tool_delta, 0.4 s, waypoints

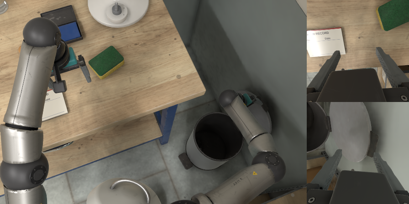R 409 1084 389, 61 78 14, 70 -61 36, 70. L -214 712 325, 0 100 0, 94 0 35, 80. Camera 1708, 1 93 36, 100 -1 0

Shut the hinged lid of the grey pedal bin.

R499510499499500500500 L500500500
